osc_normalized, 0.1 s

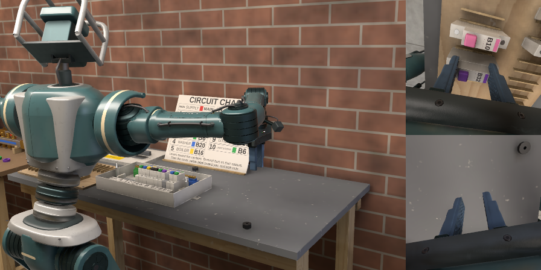R 382 -426 144, 0 0 -100, -100 0 0, 30. L 302 357 66, -1 0 -100, 100 -2 -1, 44. Base. Camera -846 -1101 569, 79 57 -23, 57 -82 -3

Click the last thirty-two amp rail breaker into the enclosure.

[0.000, 0.000, 0.000, 0.000, 0.000, 0.000, 0.46, 0.003, -0.005, 0.125, 0.000, 0.000, 0.000, 0.36, 0.000, 0.000, 0.000]
